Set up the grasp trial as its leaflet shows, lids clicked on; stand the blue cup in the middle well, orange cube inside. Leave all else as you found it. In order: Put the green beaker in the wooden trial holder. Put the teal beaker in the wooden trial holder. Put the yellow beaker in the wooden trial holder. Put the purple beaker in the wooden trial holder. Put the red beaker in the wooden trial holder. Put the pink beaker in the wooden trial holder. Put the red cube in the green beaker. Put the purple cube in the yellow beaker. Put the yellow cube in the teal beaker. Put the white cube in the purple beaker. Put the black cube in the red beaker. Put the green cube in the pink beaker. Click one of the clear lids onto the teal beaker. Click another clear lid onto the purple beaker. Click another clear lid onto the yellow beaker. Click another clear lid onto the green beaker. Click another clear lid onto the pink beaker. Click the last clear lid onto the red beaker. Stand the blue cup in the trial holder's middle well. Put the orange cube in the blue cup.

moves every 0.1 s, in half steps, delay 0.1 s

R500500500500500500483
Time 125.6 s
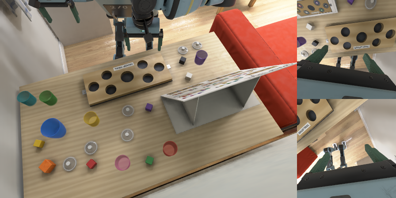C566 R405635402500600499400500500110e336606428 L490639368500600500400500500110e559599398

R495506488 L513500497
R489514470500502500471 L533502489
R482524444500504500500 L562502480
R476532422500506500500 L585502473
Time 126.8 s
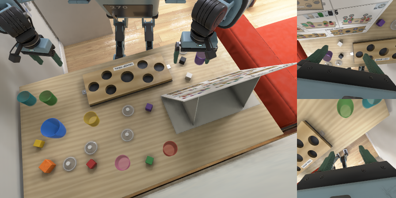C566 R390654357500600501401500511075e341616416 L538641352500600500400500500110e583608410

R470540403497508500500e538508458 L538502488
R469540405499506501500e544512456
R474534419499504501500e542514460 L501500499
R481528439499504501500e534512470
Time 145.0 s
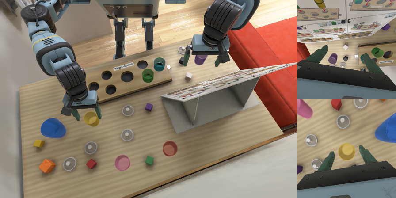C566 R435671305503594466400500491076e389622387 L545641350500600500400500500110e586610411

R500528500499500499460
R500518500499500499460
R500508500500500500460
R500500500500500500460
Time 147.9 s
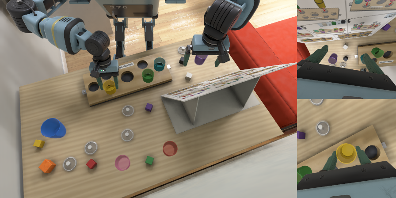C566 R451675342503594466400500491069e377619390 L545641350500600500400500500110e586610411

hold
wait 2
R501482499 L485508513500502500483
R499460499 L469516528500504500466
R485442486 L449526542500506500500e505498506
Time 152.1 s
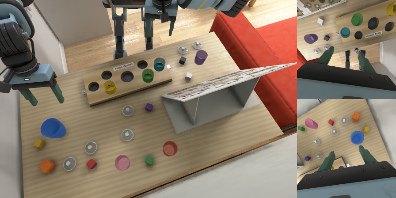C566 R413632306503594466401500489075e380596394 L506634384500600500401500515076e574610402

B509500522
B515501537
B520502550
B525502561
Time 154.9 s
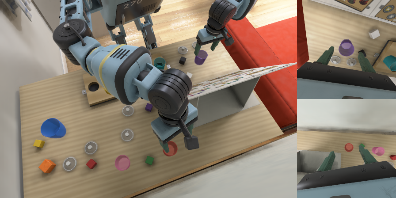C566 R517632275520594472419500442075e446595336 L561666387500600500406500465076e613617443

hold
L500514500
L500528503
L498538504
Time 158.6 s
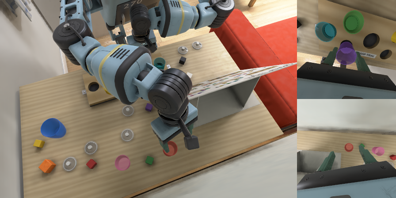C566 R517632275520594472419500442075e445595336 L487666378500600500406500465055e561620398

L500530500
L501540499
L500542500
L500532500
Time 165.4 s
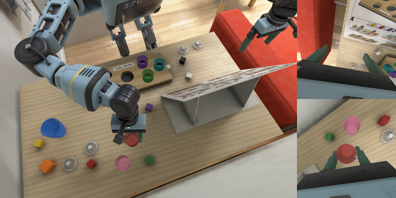C566 R477666283499594466400500503054e409611335 L602641373500600500406500465110e615605447

R422500542501536501500
R426498547500538500500
R432498553500538500500
R437498559501536501500
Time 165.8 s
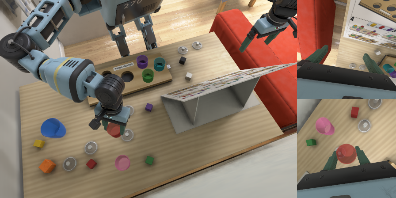C566 R461666292490594467405501530054e396611339 L602641373500600500406500465110e615605447

R441498563501536501500
R443500569501538501500e456496523
R449500572500538500500e460492522 Le500492503
R453498574500536500500
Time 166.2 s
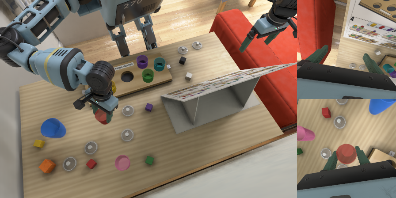C566 R448665306481594471417500555054e385610344 L602641373500600500406500465110e615605447

R456498577501536501500 L500500500
R460500578503538500500
R464500580503538500500
R467498580501536501500
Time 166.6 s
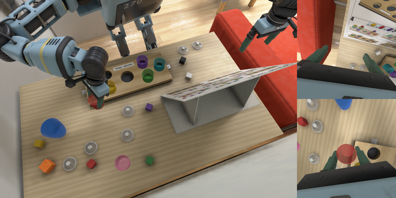C566 R438665323474594477435501576054e377610350 L602641373500600500406500465110e615604447

R468498582501536501500
R468498579500536500500
R473500569500532500500
R480500553501524501500
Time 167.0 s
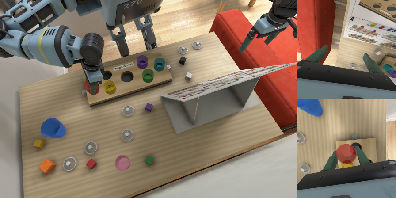C566 R431665340469594485458501591054e372610354 L602641373500600500406500465110e615604447

R488500529503514500500
R497500508
hold
hold
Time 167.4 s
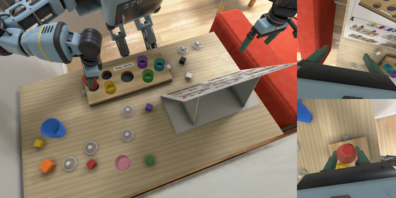C566 R429665346468594489466500594054e370610356 L602641373500600500406500465110e615604447

R499516501
R497532503
R497542503
R499542501
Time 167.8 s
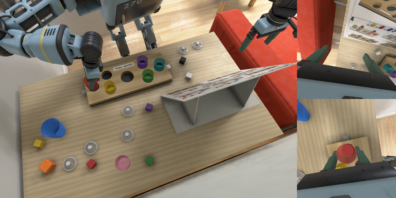C566 R429669346468594489466500594054e370611356 L602641373500600500406500465110e615604447

R500530500
R500516500500500500516
R500506500
hold
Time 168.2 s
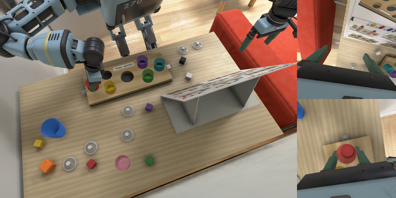C566 R429675346468594488466500594054e370613356 L602641373500600500406500465110e615604447

hold
hold
hold
hold
hold
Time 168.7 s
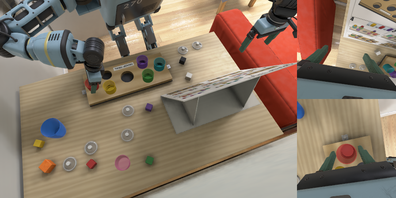C566 R429675346468594489466500594070e370614356 L602641373500600500406500465110e615604447

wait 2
R500480500e497486500
R503458495500498500500
R515444471500490500500
R527444446500482500500
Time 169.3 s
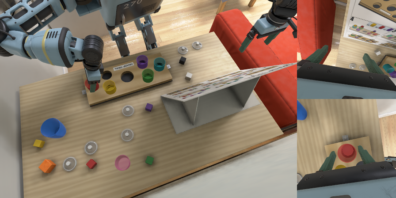C566 R429671346468594488465500594070e370611356 L602641373500600500406500465110e615604447

R539460423500478500500
R545480409500476500506
R548496404500474500500
R548502404499474501500e547496466
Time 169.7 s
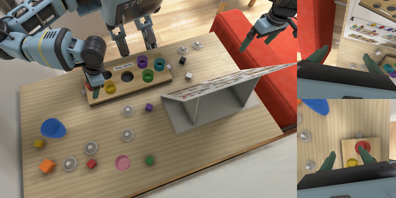C566 R438662328471594483449499586076e379610348 L602641373500600500406500465110e615604447

R547504402497474500500
R548506404499474499500
R548508404499476499500
R550506402499476499500
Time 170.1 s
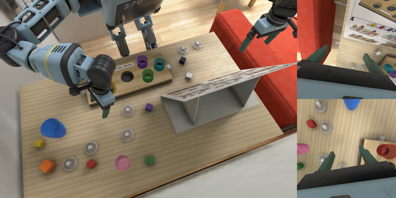C566 R447662310474594478435499576076e387610343 L602641373500600500406500465110e615604447

R550506402499474499500
R548508404497474500500
R547508402497474500500e568496477
R548508404500474500500
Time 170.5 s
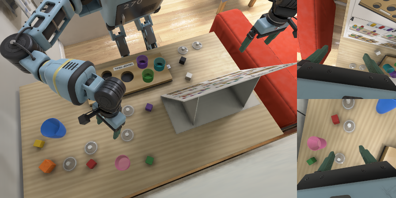C566 R459664286479594474421500561076e404610336 L602641373500600500406500465110e615604447

R550506402499474499500
R547508408497476500500
R537506427497480500500
R526504451497486500500
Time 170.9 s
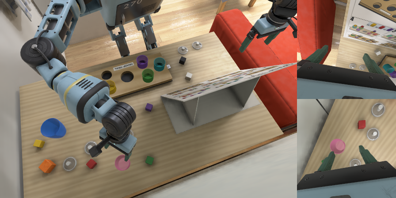C566 R468665268484594471412499548076e417610334 L602641373500600500406500465110e615604447

R513502472
hold
hold
hold
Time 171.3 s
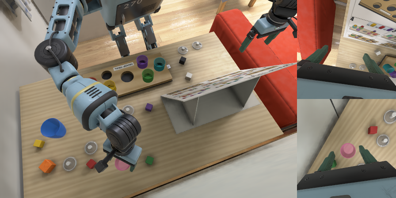C566 R471665261485594469409500542076e425611333 L602641373500600500406500465110e615604447

hold
hold
R500514500
R497528500
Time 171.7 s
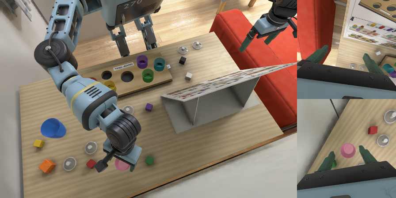C566 R471665261485594469409500542076e424611333 L602641373500600500406500465110e615604447

R497536500
R497536500
R501534501
R500528500500500500460
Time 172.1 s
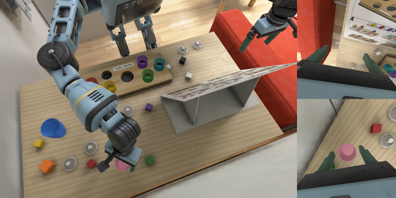C566 R471673261485594469409500542076e424614333 L602641373500600500406500465110e615604447

R500516500500498500460
R500508500501500499460
R500502500501500499460
R500502500500500500490
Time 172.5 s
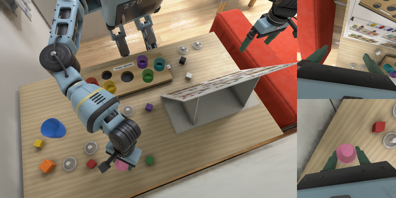C566 R471676261486594469409500542054e425616333 L602641373500600500406500465110e615604447

R500500500500500500490
R499494501500500500490
R497478508500506500500
R494460521500512500500
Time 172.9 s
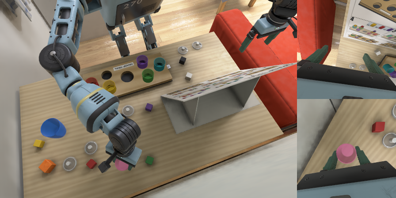C566 R471675262486594469409500542054e425616333 L602641373500600500406500465110e615604447

R486450550500522500500
R475450578500530500500
R470460593501536501500
R468468600501536501500
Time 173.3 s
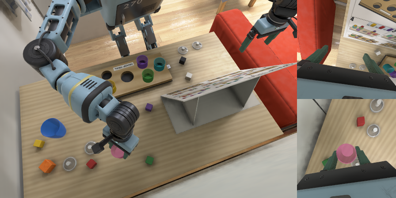C566 R466664277479594472421501561054e413610334 L602641373500600500406500465110e615604447

R470474604501536501500
R470478604503536500500
R471480606503538500500e455490513
R468480606501536501500e458486513
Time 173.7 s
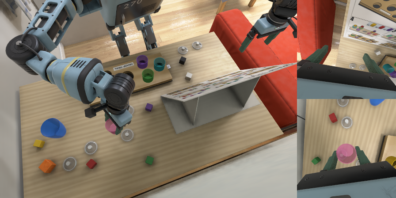C566 R461660296474594478437500577054e404609336 L602641373500600500406500465110e615604447

R468478606501536501500e461476513
R469482607501536501500e467460514
R472480607501538501500e471454515 Le500498500
R471480606503538500500e474458515 Le500498500
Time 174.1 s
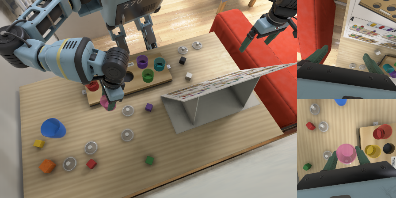C566 R454655319469594485459501591054e396604339 L602641373500600500406500465110e615604447

R469484607503536500500e474468515 Le501500501
R471486609501536499500e474482515
R471492606501536501500e478494511
R472504605501536501500e478502509
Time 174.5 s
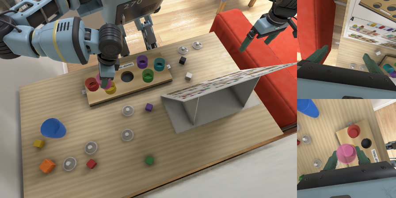C566 R448652342467594494485501599054e389597343 L602641373500600500406500465110e615604447

R474532595501536501500e486516505
R480554580503536500500e489522502
R488558550503528500500
R494548524500520500500
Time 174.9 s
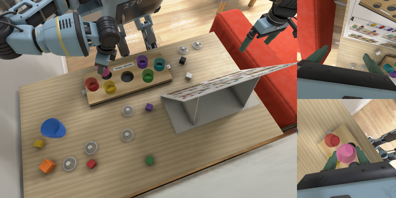C566 R443660361466594504511500599054e386600344 L602642373500600500406500465110e615603447

R499528508
R500510503
hold
hold
R500512500
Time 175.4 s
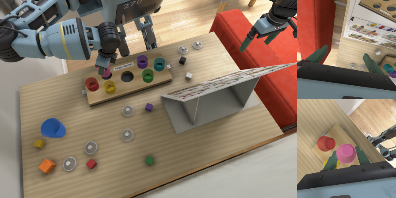C566 R442665363466594506517500599054e386603344 L602641373500600500406500465110e615603447

R500528500
R500540500
R500542500
R499530501
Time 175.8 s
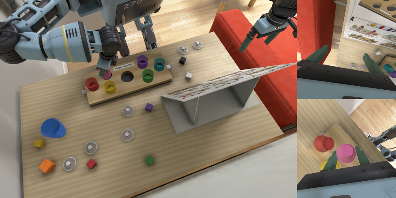C566 R443670363466594506517500599054e387605343 L602641373500600500406500465110e615603447

R500516500501502499516
R500506500
R500502500500500500500
hold
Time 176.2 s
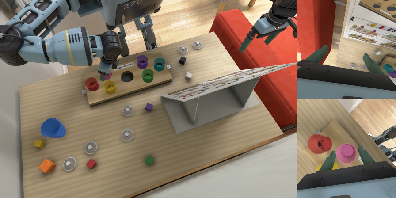C566 R442675363466594506517499598070e387608343 L602641373500600500406500465110e615603447

hold
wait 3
R499500501
hold
hold
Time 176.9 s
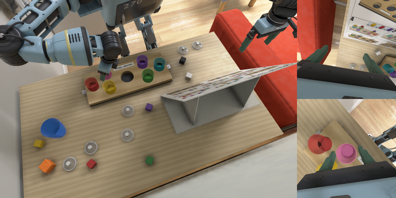C566 R442675363466594506517500599070e387608343 L602641373500600500406500465110e615603447

hold
R500480500
R500458494499498499500
R500448470499488496500
R499448442499478493500e476470516
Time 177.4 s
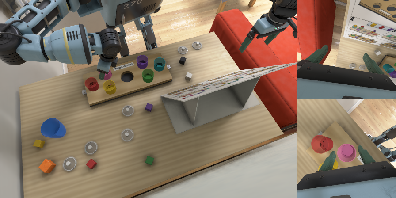C566 R442670363467594506517500599070e386606344 L602641373500600500406500465110e615603447

R498466416501474492500
R499488402501472492488
R499502397499470490500
R498510395501470489480
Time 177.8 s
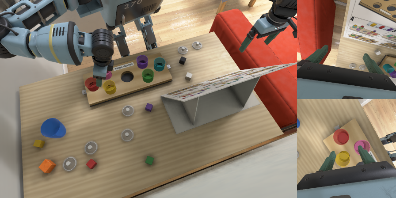C566 R442663346472596500498500600066e381602347 L602641373500600500406500465110e615604447

R498514395502470490500
R498514395502468490500e500502500
R501516395501468489500e509500495
R501516398501470489500e512502492
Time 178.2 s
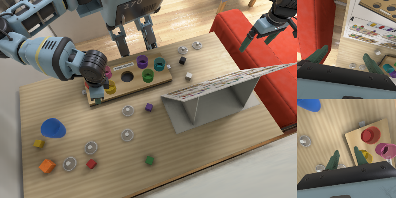C566 R441665321481598496473499596046e379604348 L602641373500600500406500465110e615603447

R499516397502470490500e522502486
R499514397502470490500 Le500506500
R501516398502468490500
R501516398503468492500
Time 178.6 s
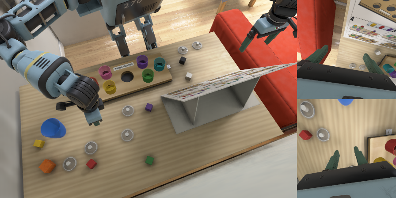C566 R441668301488599495454499589046e383604346 L602641373500600500406500465110e615603447

R501514398503470492500
R500514401505470490500
R501514411505472493500
R502514418503476495500
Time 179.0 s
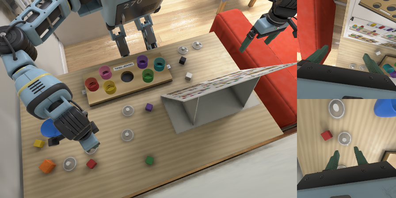C566 R440671279496600497435500576046e393606340 L602641373500600500406500465110e615604447

R501512429503480495500
R499510442503482497500
R501506459501488499500
hold
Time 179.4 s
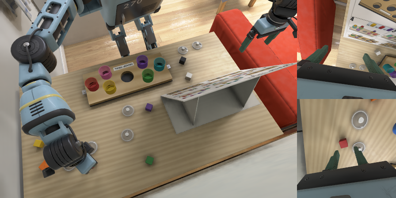C566 R440673264500600500424500565046e410610335 L602641373500600500406500465110e615604447

R502504496500498500500
R500502500
hold
R499508499
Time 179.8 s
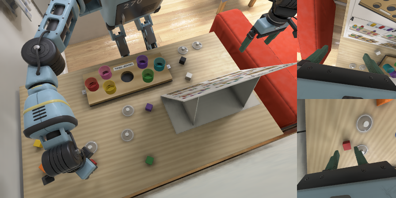C566 R440673262500600501422500563046e414611334 L602641373500600500406500465110e615604447

R496524498499498501500
R496536498
R494538500500498500500
R497530500500500500460
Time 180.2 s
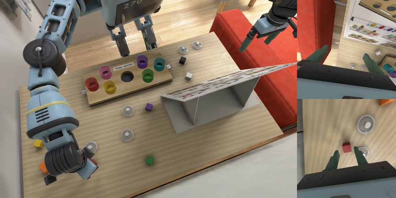C566 R440678262500600500421500562046e415613334 L602641373500600500406500465110e615604447

R500518500500500500460
R500506500500500500460
R500500500500500500471
hold
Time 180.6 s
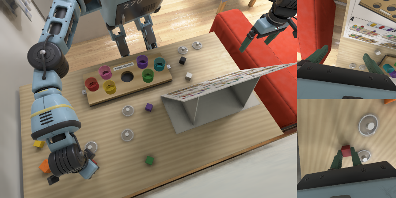C566 R439682262500600500421500562026e416615334 L602641373500600500406500465110e615604447

R500496500
R501486501500496500500
R502466506500492500500
R512452519500486500500
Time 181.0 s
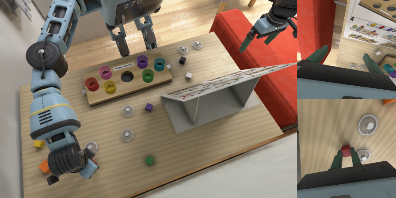C566 R439680262500600500420500560026e415614334 L602641373500600500406500465110e615604447

R524446543500478500500e444460509
R534448563501472499500
R542460580501468499500
R551472591501466499500
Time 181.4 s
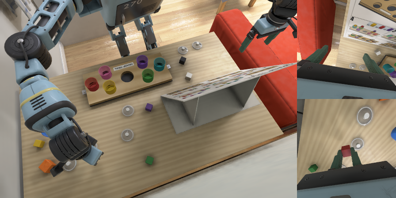C566 R445669272500600499411500545026e405607336 L602641373500600500406500465110e615604447

R554484597501466499500
R554490597501466499500
R554494597503466500500
R555496595503466500500e493492504
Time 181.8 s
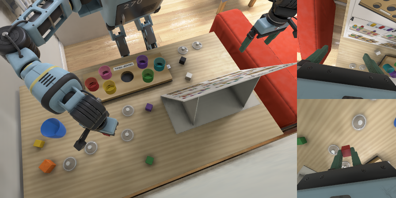C566 R457666293500600499402500521026e395604339 L602641373500600500406500465110e615604447

R555496595501466499500e504490499
R556496597501466499500e510492496
R555496598501464499500
R554496597501464501500
